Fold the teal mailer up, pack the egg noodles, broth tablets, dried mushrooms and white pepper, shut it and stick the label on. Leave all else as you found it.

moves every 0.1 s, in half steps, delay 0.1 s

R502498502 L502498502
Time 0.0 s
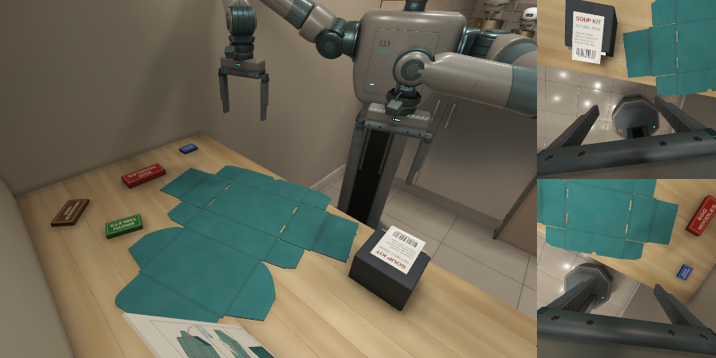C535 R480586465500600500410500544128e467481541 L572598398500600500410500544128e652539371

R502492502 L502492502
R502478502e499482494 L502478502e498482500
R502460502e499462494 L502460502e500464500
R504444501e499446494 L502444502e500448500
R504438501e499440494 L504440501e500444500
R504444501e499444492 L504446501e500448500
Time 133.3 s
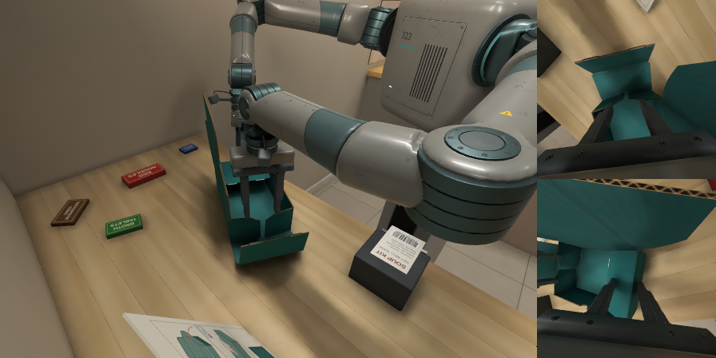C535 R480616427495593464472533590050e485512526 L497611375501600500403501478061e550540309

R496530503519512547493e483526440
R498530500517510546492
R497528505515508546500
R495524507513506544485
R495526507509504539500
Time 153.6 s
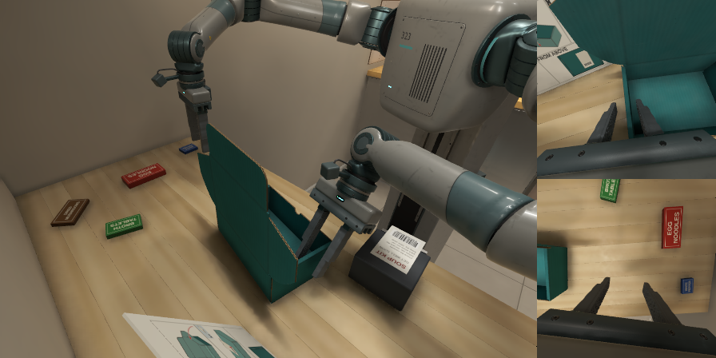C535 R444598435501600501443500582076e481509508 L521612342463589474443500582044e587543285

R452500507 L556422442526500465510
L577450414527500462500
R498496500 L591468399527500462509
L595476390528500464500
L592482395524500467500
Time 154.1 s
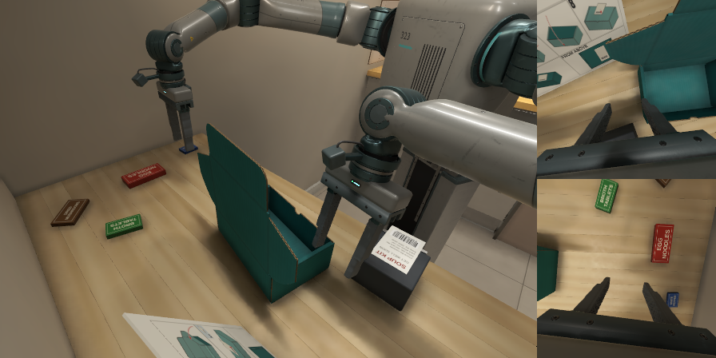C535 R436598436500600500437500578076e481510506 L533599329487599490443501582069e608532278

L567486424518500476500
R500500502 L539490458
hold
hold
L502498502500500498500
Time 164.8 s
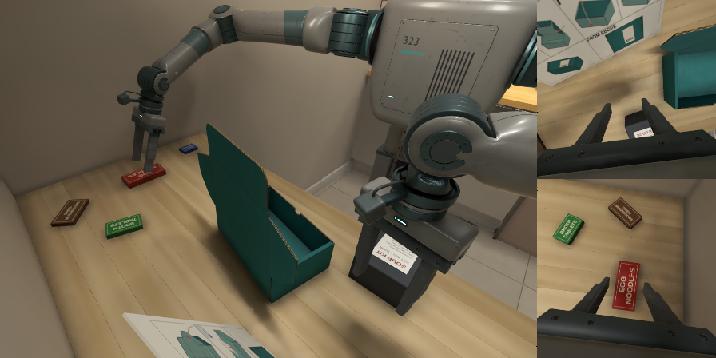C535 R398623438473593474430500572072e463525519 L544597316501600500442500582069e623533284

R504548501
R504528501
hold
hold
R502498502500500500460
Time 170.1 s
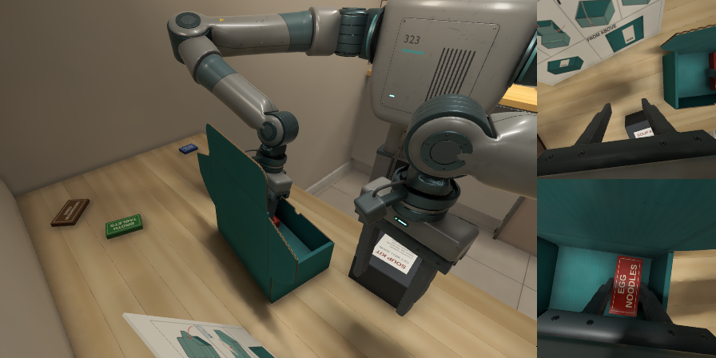C535 R492627377480597487444500583062e452527442 L545597316501600500442500582069e623532284

hold
R500496502500500500500
R502496502
hold
hold
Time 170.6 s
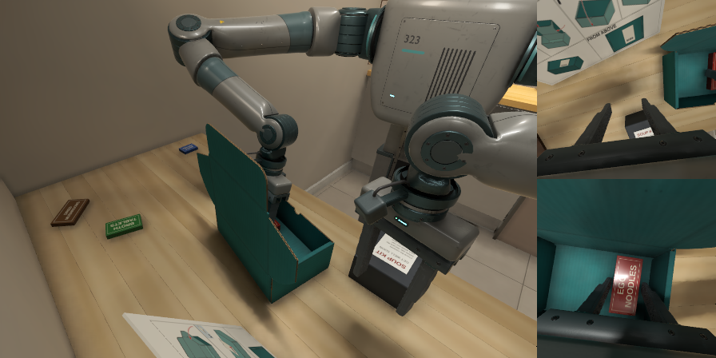C535 R492628378481597487444500583068e452527442 L545597316501600500442500582069e623532284

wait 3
R500498502
hold
hold
R507456507505500493500
R514412510508500488500
R517374513513500481500e498410523
R516366521514500479500
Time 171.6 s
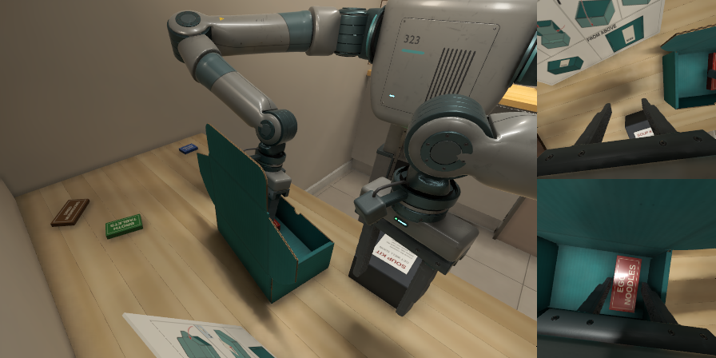C535 R492621378484598490444500583068e451520445 L545597316501600500442500582069e623532284

R499388539513500481500
R475416562510502486503
R449450587506502491500
R430474605505504493503
R420490615505504493500e501506655
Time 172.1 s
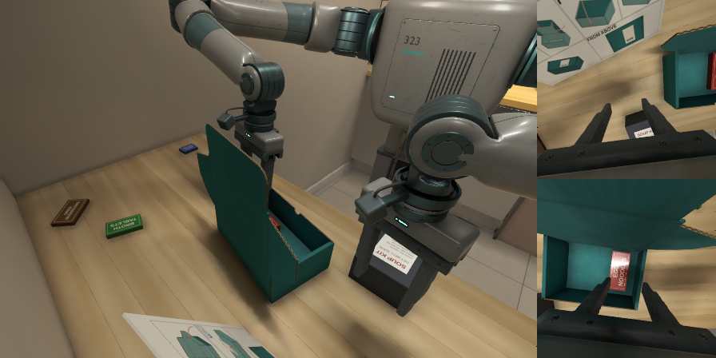C535 R489603388494600496445500583074e450511463 L545597316501600500442500582069e623533284

R417494618e510508659
R417496618503504495500
R416496616504504497504
R416498604504504497500
R413498586504504497500
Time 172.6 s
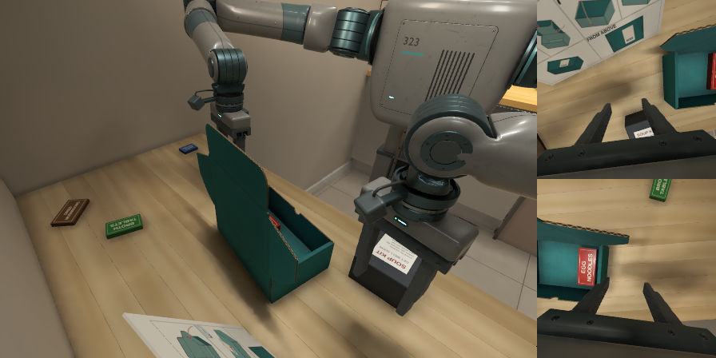C535 R472602411498600498447501585078e453515495 L545597316501600500442500582069e623533284

R408500554504504497500
R403500525
R400502487502504500500e493490475
R394504457
R394504433
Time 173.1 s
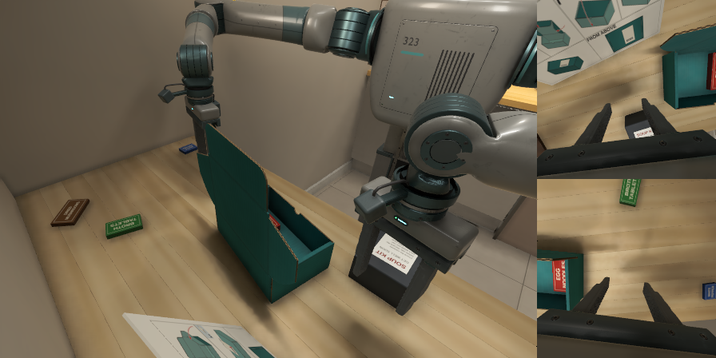C535 R453603418501600500449501586078e455516500 L545597316501600500442500582069e623533284

R391504417500504502500
R391504409
R391506407500504502500
R390506405e482500375
R390506405e487502370
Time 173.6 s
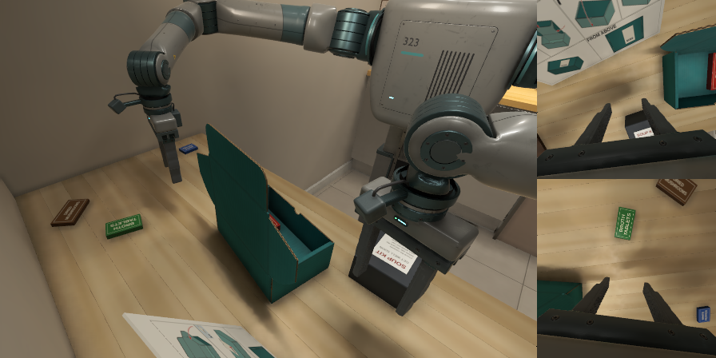C535 R431604402501600501451500587078e450515480 L544597316501600500442500582069e623533284

R390504403498504502500
R395508406
R412532421
R434552441499502504500
R461550465
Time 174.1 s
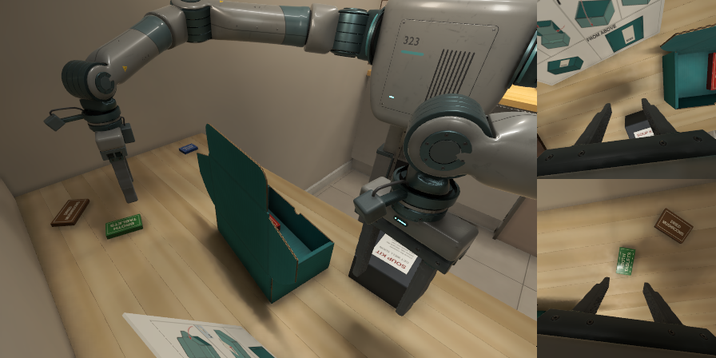C535 R411607385502600500452500588078e450519456 L544597316501600500442500582069e623533284

hold
hold
hold
hold
hold
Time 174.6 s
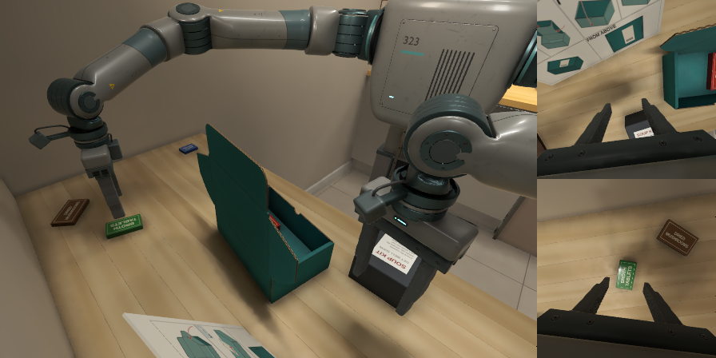C535 R407613382500600500453500588078e450521452 L545597316501600500442500582069e623533284

hold
hold
R504496499
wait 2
R501530496500502500497
R501562494500504500492
R501584496
R501582496500502500494
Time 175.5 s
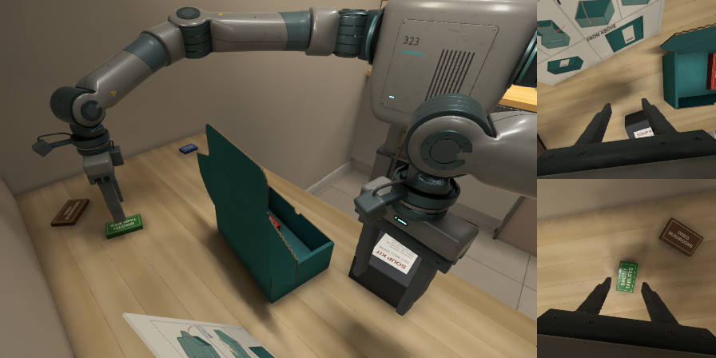C535 R406620381500600500454500589070e450526449 L544597316501600500442500582069e623533284

R502566498
R502548502
R502528502
hold
hold
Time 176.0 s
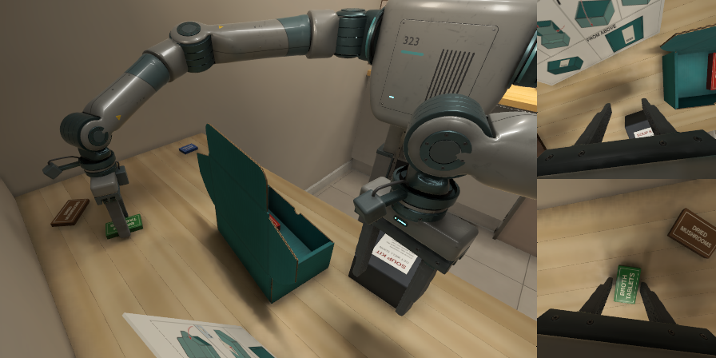C535 R406630381500600500454500589064e451532447 L544597316501600500442500582069e623533284

R504498499500500502460
R504498499500500502460
R504498499500500500460
R504496501500500500490
R502494502500500500490
R502478502500500500490
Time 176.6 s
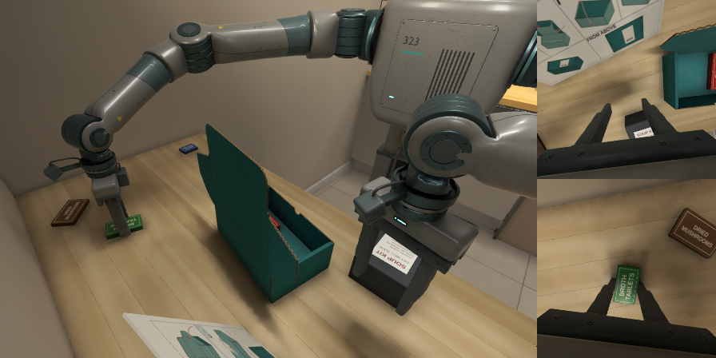C535 R406630381500600500454500589049e451532447 L544597316501600500442500582069e623533284

R502456502
R504426499e497460505
R504406499e498448509
R502420502
hold
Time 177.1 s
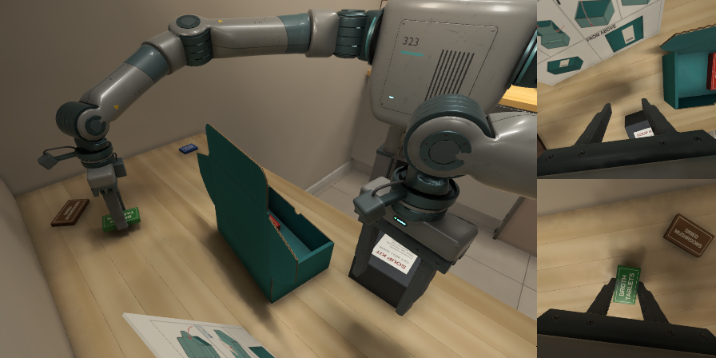C535 R406620380500600500454500589049e450524450 L544597316501600500442500582069e623533284

hold
R504492499
hold
hold
hold
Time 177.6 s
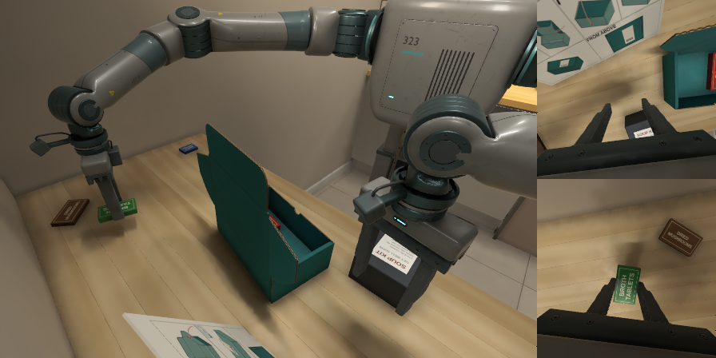C535 R406616381500600500454500589049e450523450 L544597316501600500442500582069e623533284

R507458505
R517424513
R541418535
R570438560500498500500
R595466580
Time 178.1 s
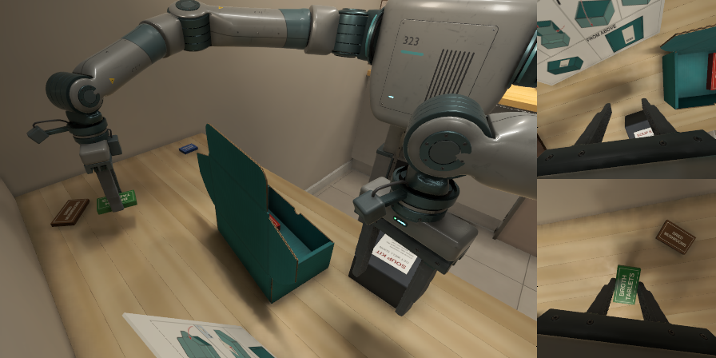C535 R409607383499600500454500589049e449517458 L545597316501600500442500582069e623533284

R607480590500496498500e503474622
R614486594500496498500
R616488596
R618490596502496498500
R618490596
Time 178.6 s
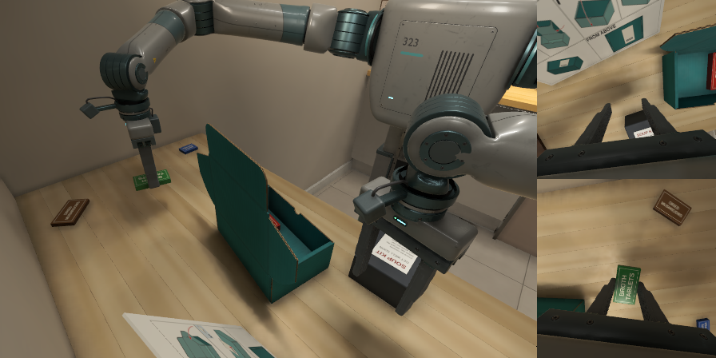C535 R429603400499600499452500588049e451514483 L544597316501600500442500582069e623533284

R618492596502496498500
R616492594502496498500e524508595
R615492580
R613492560502496498500
R610492530
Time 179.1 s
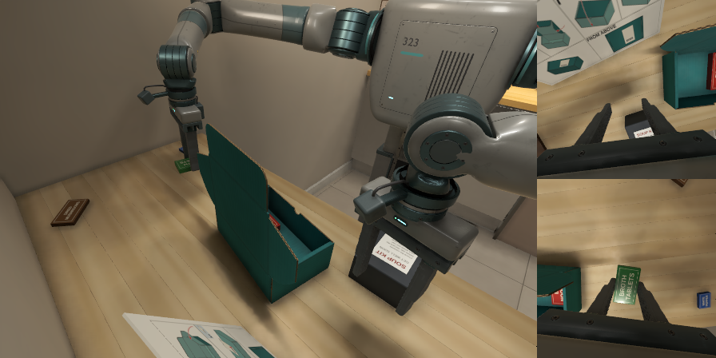C535 R451602417499600500450500587049e455515502 L545597316501600500442500582069e623533284

R606494500502496498500
R601496463500496498500
R597498433500496498500e474478405
R595498409500494500500
R592498395
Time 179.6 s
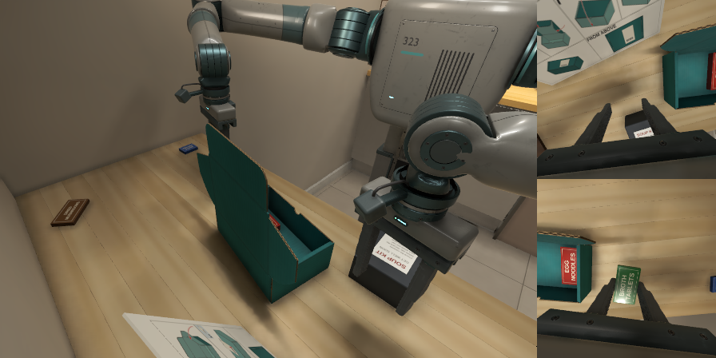C535 R470601414500600500448500585049e453513491 L545597316501600500442501582069e623533284

R592496387500496500500
R592498383500496498500e489478333
R591498381498496498500
R586502384498496498500
R563526401498496498500
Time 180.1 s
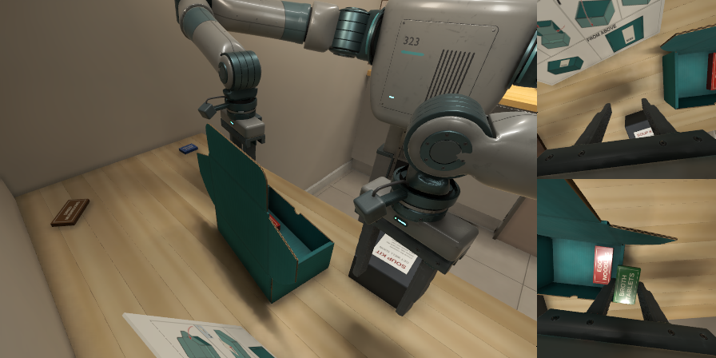C535 R487601391499600501445499584049e450509460 L545597316501600500442500582069e623533284

R533554418
R506590446e507548427
R492612467e503564453
R489606486e502560469
R493586495
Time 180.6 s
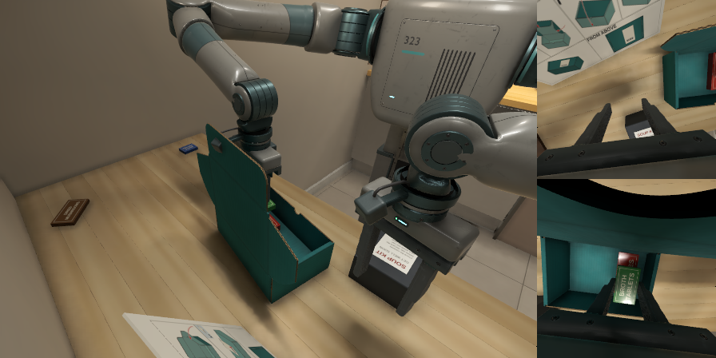C535 R492615378500600501444500583049e451518445 L545597316501600500442500582069e623533284

R498552500
R500528502498498502511
hold
R500502502
R500498502500500500500
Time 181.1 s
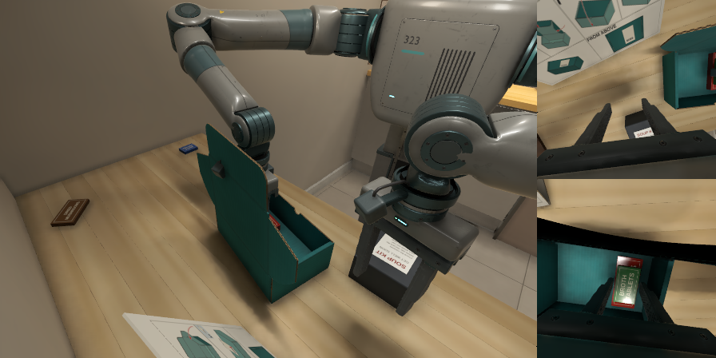C535 R492624377500600500444500583060e451522443 L545597316501600500442500582069e623533284

hold
R502496502
hold
hold
R509454506
R514412512
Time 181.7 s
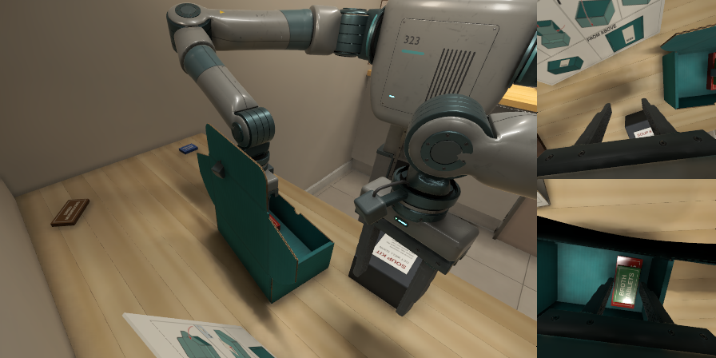C535 R492623378500600500444500583060e451521444 L545597316501600500442500582069e623533284

R516382521
R508382533500502500515
R485410558502504500500e494448574
R458442581502506500521e492468605
R436470604502508500500e493490634
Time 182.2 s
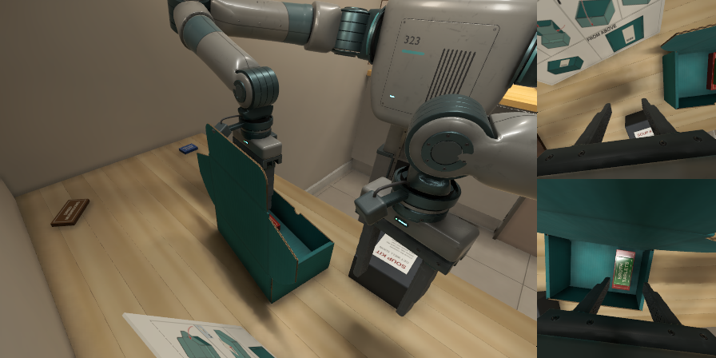C535 R491604385500600500445500584088e450510455 L545597316501600500442500582069e623533284

R424486616500508500514e498506651
R419494621500508500500e506514660
R417496622500508500513
R416496616502508500500
R415496610502510502511
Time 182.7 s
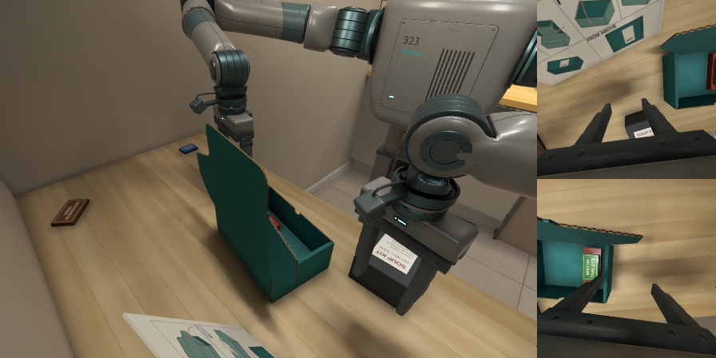C535 R475602408500600499450501586115e452513487 L545597316501600500442500582069e623533284

R408498593502510502500
R402498574501510504500
R391500545500512508500e518506552
R382500520498514513500e509500525
R372500492497514517500
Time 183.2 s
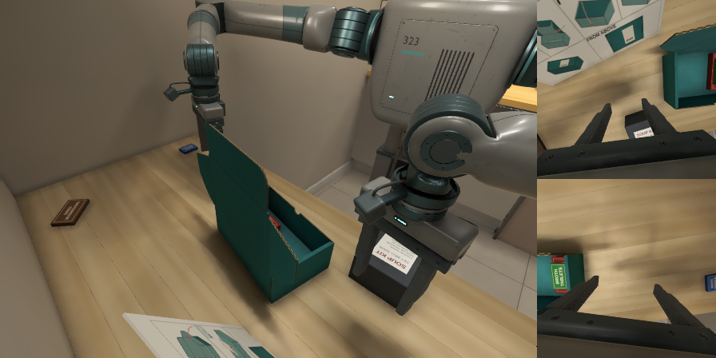C535 R455602421498600499456500590126e456516505 L545597316501600500442500582069e623533284

R365500475496514519500
R360500461496514519500
R359502456494516520500
R359502454494516520500
R358502452494516520500e481490432
